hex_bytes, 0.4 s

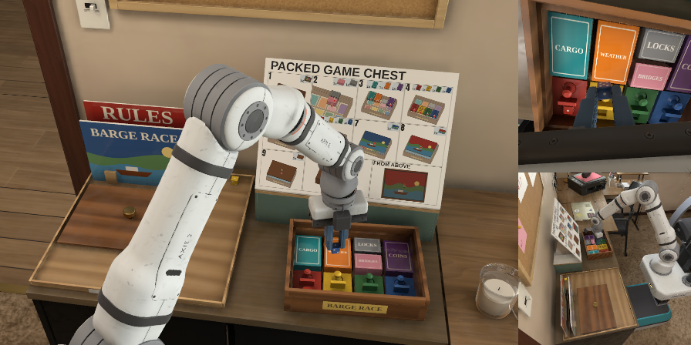R 157 909 861, 3 100 -2, 99 -3 15, 17. Base. Camera 1007, 0 64 77, 100 0 0

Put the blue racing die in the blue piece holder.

4E8B5F8BC83D8329D5FFF800800800
